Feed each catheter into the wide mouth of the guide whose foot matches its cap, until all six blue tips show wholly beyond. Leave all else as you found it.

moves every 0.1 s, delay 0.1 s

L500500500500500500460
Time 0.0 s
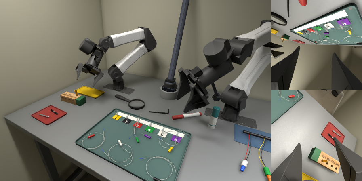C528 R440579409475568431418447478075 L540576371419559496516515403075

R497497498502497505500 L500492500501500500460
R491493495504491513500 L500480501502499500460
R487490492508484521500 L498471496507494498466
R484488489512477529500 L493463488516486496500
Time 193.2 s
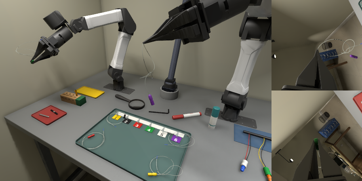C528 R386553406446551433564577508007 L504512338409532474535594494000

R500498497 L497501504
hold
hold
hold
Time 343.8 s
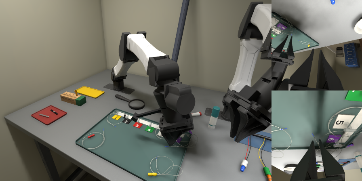C528 R527602345540591496517496598013 L565576325443580483528499404014

hold
hold
hold
R505511504504496499500
R509514504503493498500
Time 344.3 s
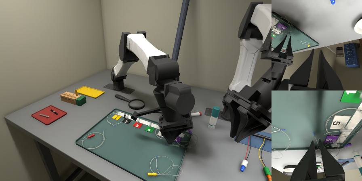C528 R526602346540592498517494598013 L565576325443580483528499404014

R512507500499493497500
R511501497496494496500
R510497496495496496500
R510496495
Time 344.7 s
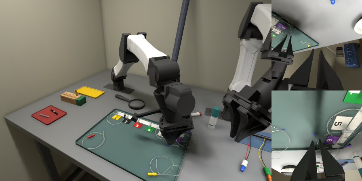C528 R527603346540592499514495599013 L565576325443580483528499404014

hold
hold
R502497500500497501500
R496500504503498504500
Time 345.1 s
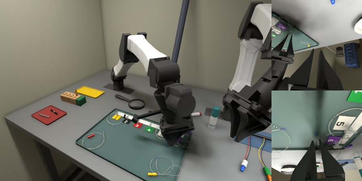C528 R528604345541591498513496599013 L565576325443580483528499404014

R495501504504498505500
R496501504
hold
hold
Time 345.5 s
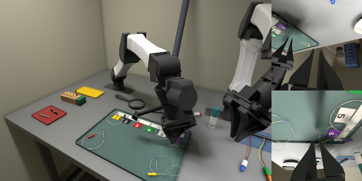C528 R528600344541591497513498599013 L565576325443580483528499404014

hold
hold
R497505503500500502500
R499498500497502501500
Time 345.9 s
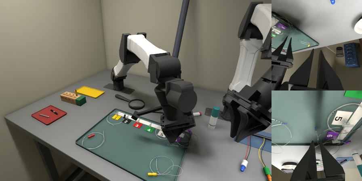C528 R528600345540592498513496599013 L565576325443580483528499404014

R499500500497502501500
R500501498
R502496494
R504493491493502499500
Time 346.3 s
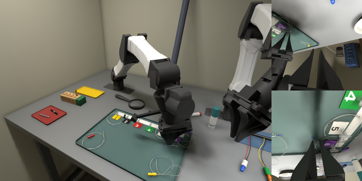C528 R527604347539592501513493599013 L565576325443580483528499404014

R503491491
hold
hold
hold
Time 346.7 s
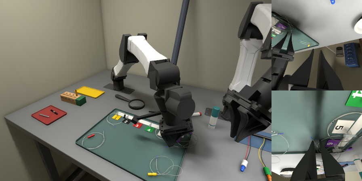C528 R527605346540592499514495599013 L565576325443580482528499404014

hold
R502501498499500500500
R503511501501499500500
R503513501502499501500
R503514501
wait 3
R503514500
hold
hold
R502496501499499500500
R502483502497499499500
R503490499498499499500
R505499496
R505502496499499500500
hold
hold
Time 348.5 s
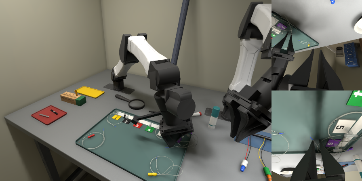C528 R527605346540592499514495599013 L565576325443580482528499404014

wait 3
R503492500498499499500
R503480501497499498500
R506473498494499498500
R509471494493499497504
R509483495495499498500
